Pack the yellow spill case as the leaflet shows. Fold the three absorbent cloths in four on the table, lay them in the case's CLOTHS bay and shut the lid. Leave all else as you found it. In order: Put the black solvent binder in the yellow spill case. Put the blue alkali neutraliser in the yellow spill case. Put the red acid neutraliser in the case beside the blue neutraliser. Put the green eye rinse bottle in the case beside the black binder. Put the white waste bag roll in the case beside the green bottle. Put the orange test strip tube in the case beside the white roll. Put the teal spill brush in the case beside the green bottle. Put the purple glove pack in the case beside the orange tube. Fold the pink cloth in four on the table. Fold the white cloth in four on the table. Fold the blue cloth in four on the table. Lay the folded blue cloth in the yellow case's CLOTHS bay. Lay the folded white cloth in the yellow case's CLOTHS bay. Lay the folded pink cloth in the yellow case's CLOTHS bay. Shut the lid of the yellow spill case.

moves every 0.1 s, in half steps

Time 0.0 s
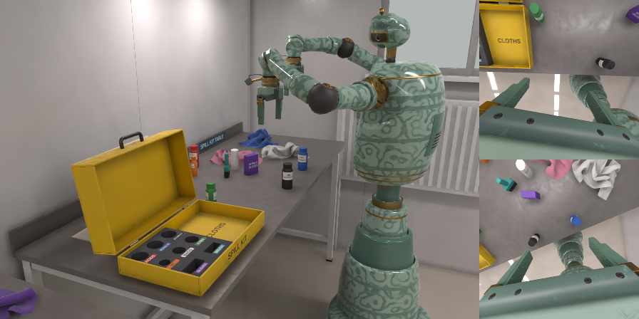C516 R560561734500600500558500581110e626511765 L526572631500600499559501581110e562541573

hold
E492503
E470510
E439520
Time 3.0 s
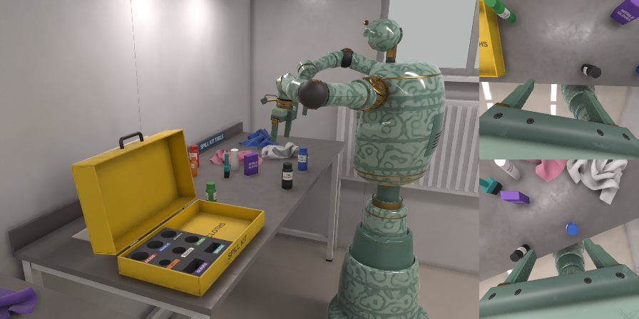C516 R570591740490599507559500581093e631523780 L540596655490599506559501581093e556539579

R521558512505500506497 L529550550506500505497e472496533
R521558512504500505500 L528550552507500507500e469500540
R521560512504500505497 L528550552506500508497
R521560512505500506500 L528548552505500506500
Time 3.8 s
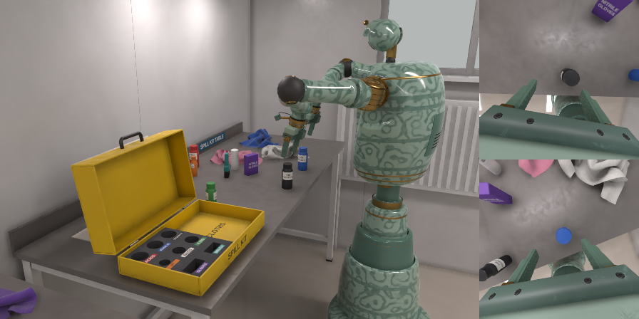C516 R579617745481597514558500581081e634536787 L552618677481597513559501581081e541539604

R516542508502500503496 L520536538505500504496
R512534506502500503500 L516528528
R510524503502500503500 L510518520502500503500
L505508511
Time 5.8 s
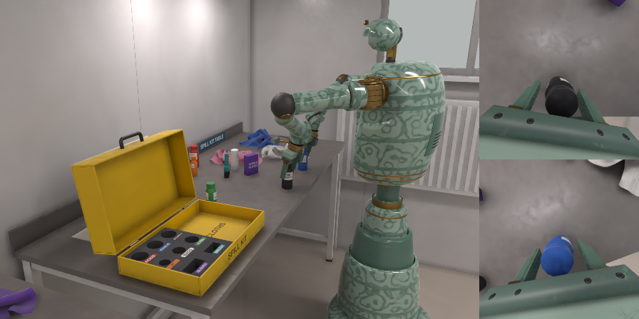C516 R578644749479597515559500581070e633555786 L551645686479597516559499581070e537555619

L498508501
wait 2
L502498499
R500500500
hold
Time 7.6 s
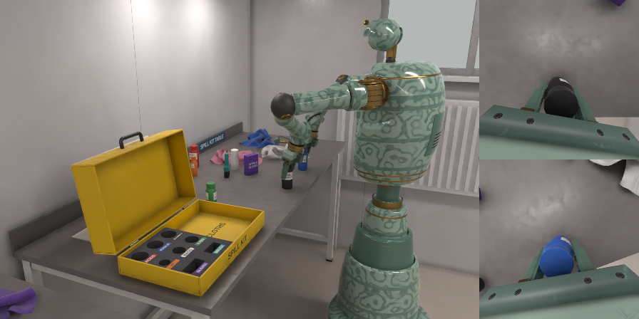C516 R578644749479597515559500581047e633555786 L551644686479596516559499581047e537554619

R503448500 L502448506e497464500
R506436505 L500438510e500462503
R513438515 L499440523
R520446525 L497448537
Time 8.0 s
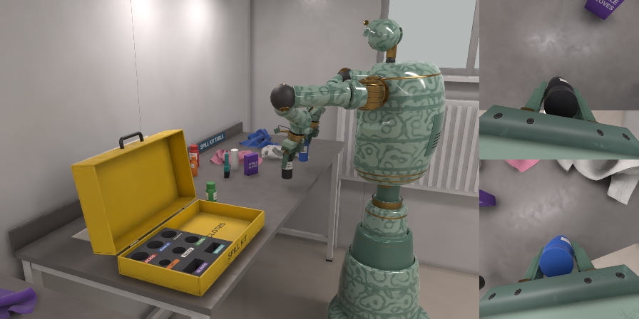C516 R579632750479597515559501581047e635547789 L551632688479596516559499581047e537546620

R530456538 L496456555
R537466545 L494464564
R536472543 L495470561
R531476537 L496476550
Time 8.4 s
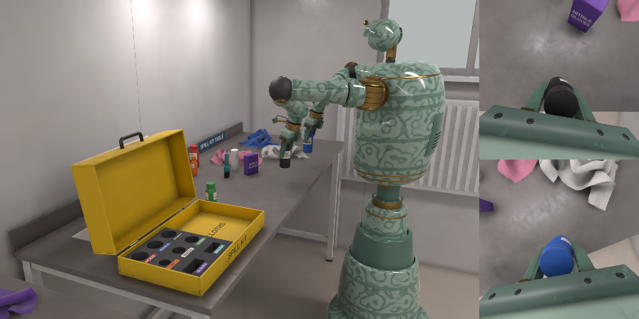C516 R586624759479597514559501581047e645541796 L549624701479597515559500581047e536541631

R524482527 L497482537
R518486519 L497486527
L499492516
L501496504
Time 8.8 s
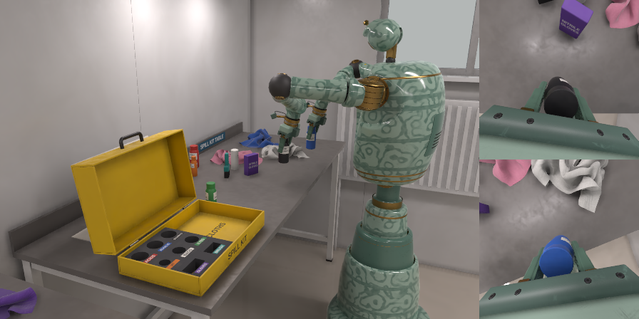C516 R590622764479597514559501580047e651539798 L549622707479597516559500581047e536540636

R502498499
hold
R500498500501500502500
R500498500
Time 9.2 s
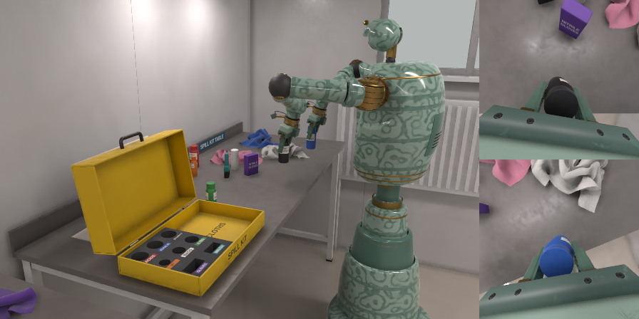C516 R590622764479597515559501580047e651538798 L549622707479596516559500581047e536540636

B500501500
B500504501
B500507501
B499511501
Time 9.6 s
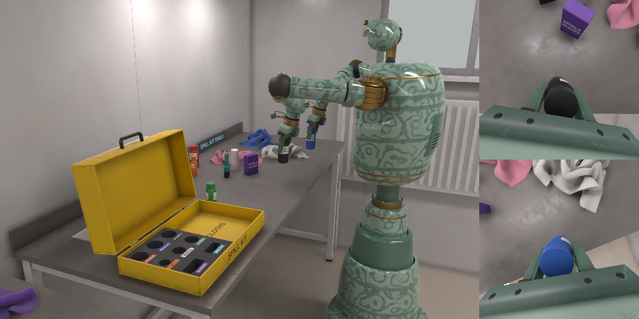C516 R589622762479597515559501581047e650538797 L548622706479596516559500581047e535540635

B499516502
B499520503
B499523503
B499527503
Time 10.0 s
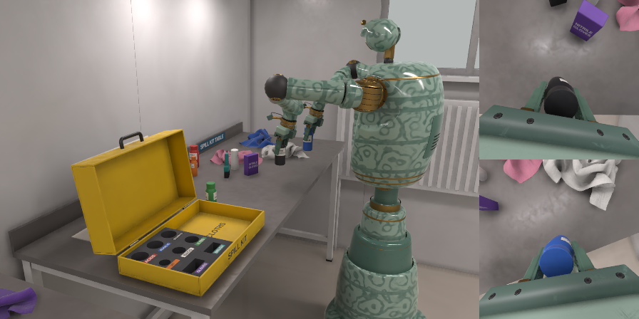C516 R583622755479597515559501581047e644538790 L543622698479596516559500581047e531540627

B499531504
B498534505
B498537505
B498541505
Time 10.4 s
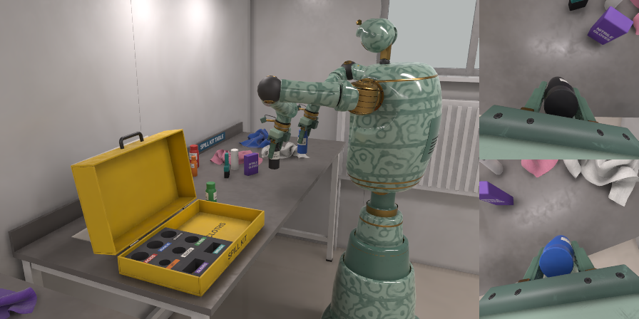C516 R574622742479597514558501582047e635538778 L535622684479596515557500582047e524540613

B498545506
B498546506
B498549506
B497551507
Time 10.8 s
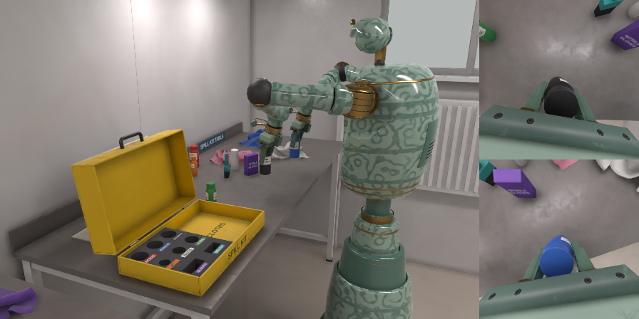C516 R562622723478597514556501583047e622538761 L524622665478596515556500583047e514540594

B497553507
B497555507
B497556508
B497559508
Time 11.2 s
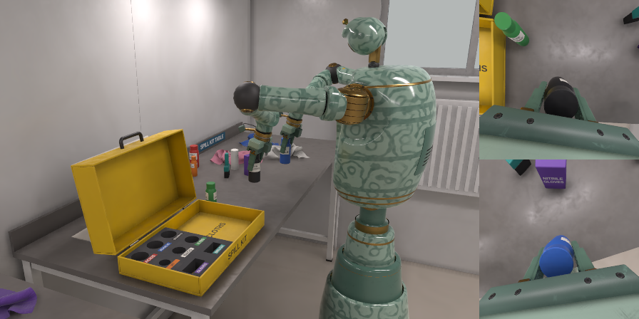C516 R548622701478597513554501584047e607538740 L511622642478596514554500584047e503540570

B497559508
B497561508
B497561508
B497561508
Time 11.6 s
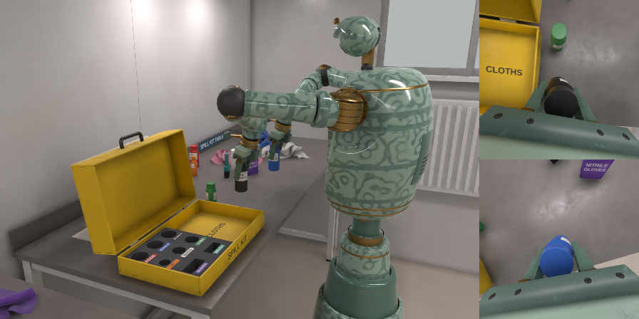C516 R533622676478597513552501585047e591538716 L497622616478596514552500585047e491540545

B497561508
B497561508
B497560508
B497559508
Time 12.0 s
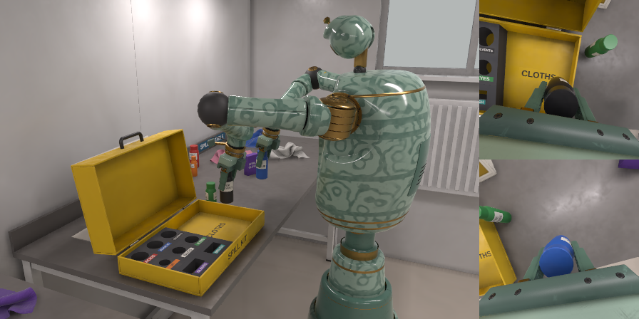C516 R519622651477597512550501587047e576538693 L484622590477596513550500587047e480540518

B497558507
B497557507
B497555507
B498554507
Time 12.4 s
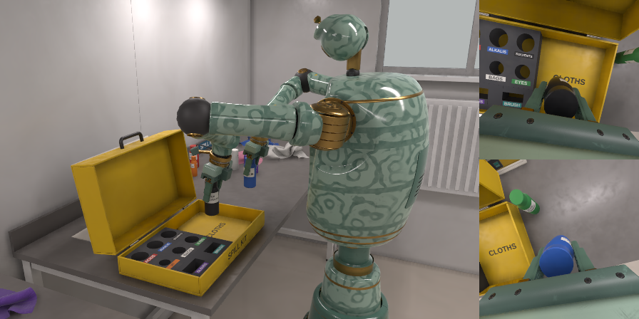C516 R506622627477597512548501588047e562538670 L473622566477596513548500588047e470540494

B498552507
B497548507
B497546506
B498543505
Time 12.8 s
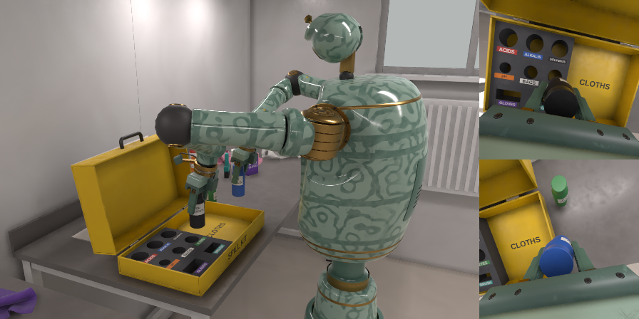C516 R495622606477597512546500589047e551538650 L464622544477596512546500589047e462540472

B498541505
B498538505
B499534505
B499530504
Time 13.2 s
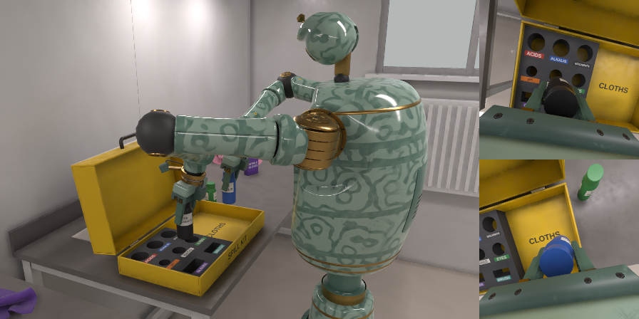C516 R487621590477597511545500589047e542538635 L456622527477596512545500589047e456540455

B499527503
B499524503
B499520503
B499516502
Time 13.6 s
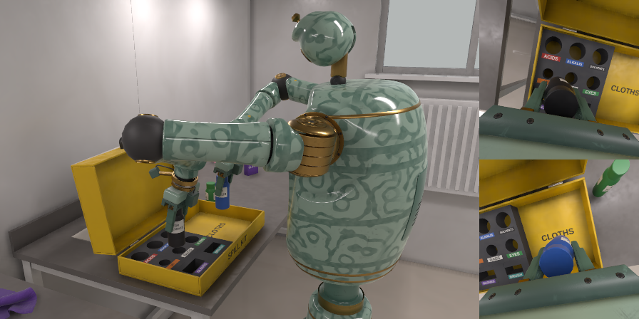C516 R482622579477597511544500590047e537538625 L452622516477596512544500590047e452540445

B499511502
B500507501
hold
hold
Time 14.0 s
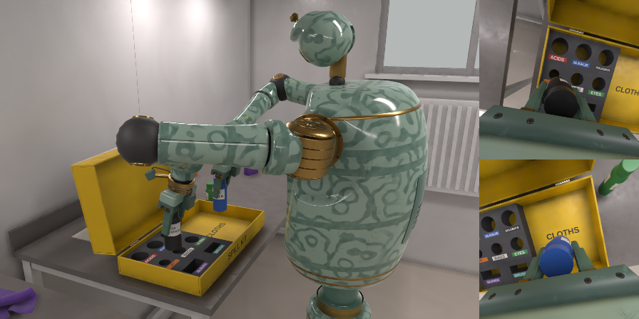C516 R481621576477597511544500590047e535538622 L451622513476596512544500590047e451540441

hold
hold
hold
hold
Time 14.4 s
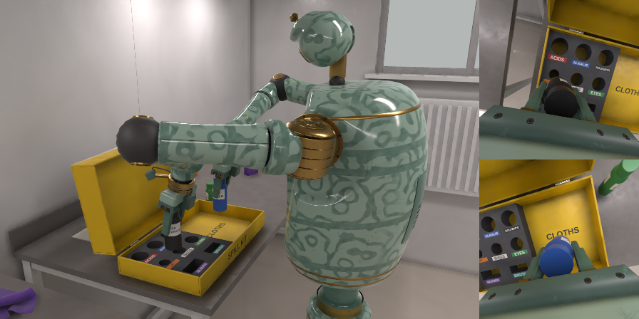C516 R481622576477597511544501590047e535538622 L451622513476596512544500590047e451540441

hold
L499500516
L494502534
L489504552
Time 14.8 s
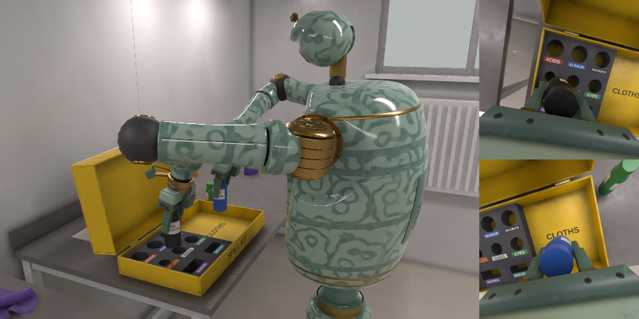C516 R481621576477597511544501590047e535538622 L450622518477597511544500590047e451540445

L486504562
L485504570
L486504573
L484506574
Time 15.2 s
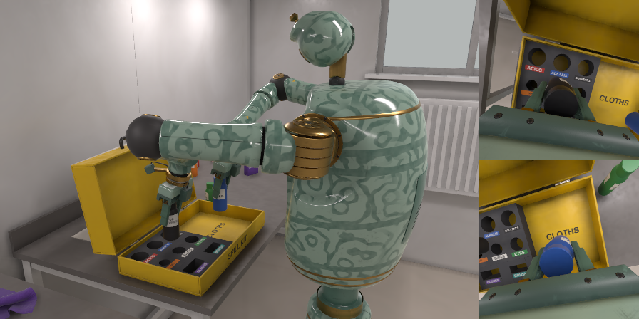C516 R481621576477597511544500590047e535538622 L446624533477597511544500590047e451542459

L483506577
L483506575
L484506572
L488514559
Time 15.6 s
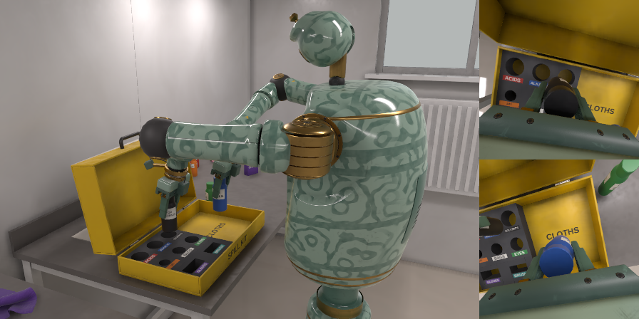C516 R481622576477597511544501590047e535538622 L442626549477597511544500590047e454547473

L490522545
L493524528
L497520517500498500500
L499512507
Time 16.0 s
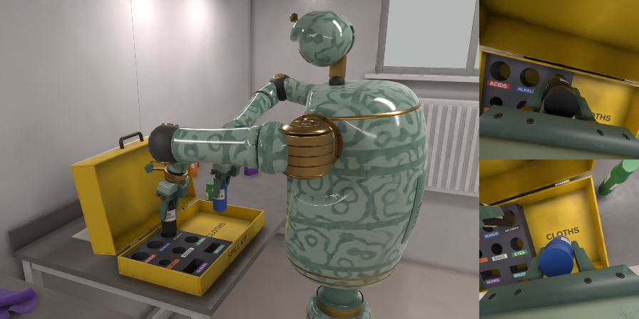C516 R481622576477597511544501590047e535538622 L441631555477597511543500590047e457552481

hold
L502498499
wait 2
L499500498
L496504497
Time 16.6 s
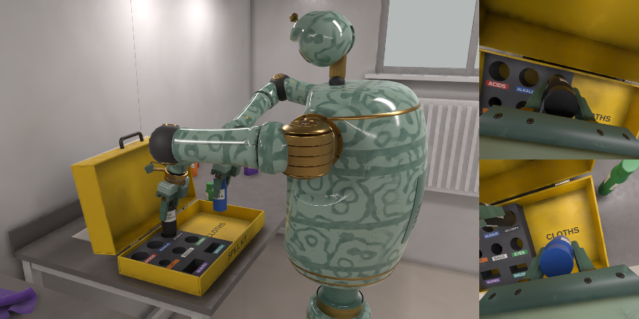C516 R481622576477597511544501590047e535538622 L441631555477597511543500590047e457552481

L496506497
L500508500
L502508499
L502508499
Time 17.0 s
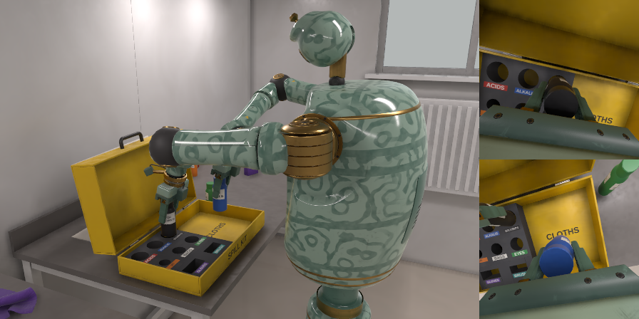C516 R481622576477597511544501590047e535538622 L441634555477597511543500590047e457554481

L500508500
L500508500
L501508497
L501508497
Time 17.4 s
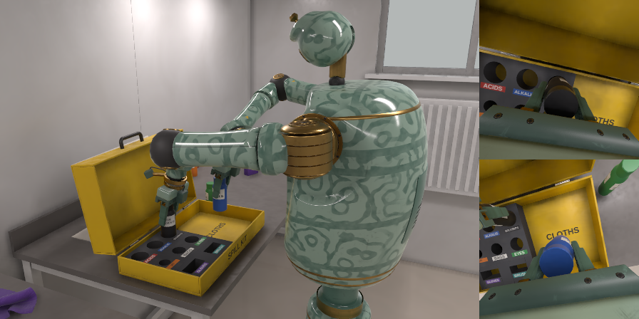C516 R481622576477597511544501590047e535538622 L440636555477597511543500590047e458555482

L502508499
L502508499
L500508500
L500508500
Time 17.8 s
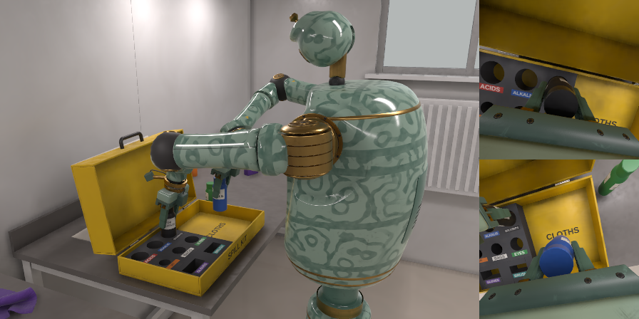C516 R481622576477597511544501590047e535538622 L440638555477597511543500590047e458557482

L502510499
L502510499
L502508499
L502508499
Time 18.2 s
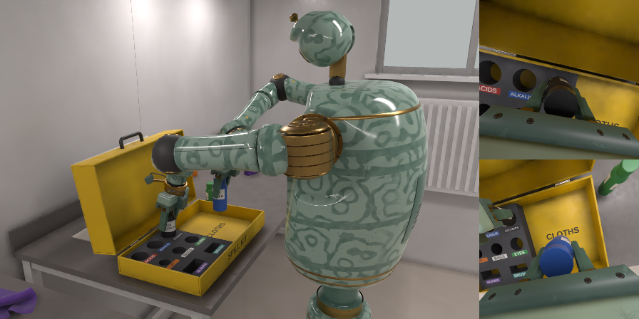C516 R481622576477597511544501590047e535538622 L441640555477597511543500590047e458558482

L500508500
L500508500
L502508499
L502508499
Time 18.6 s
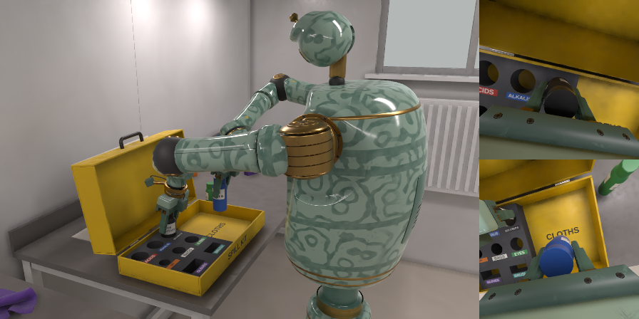C516 R481622576477597511544501590047e535538622 L440642555477597511543500590047e459560483

L502508499
L502508499
L500498500
hold
